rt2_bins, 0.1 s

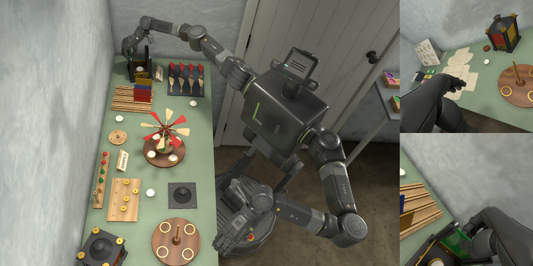R 143 -858 145, 2 -1 -100, 94 -34 3, 2, tips 15 39 125, 21 56 126, 5 55 125, -12 53 122, -27 52 109. L 483 203 287, 0 0 -100, -100 0 0, 96, tips 15 12 123, 21 -106 124, 4 -106 125, -13 -107 122, -28 -104 102. Base. Camera 939 374 1521, -45 -37 -81, -74 67 10

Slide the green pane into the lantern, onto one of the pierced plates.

0 128 128 128 128 128 128 241 128 128 128 128 128 128 128 128 128 128 128 128 128 128 128 128 128 128 128 128 128 0 128 128 128 128 128 128 128 128 128 128 128 128 128 128 128 128 128 128
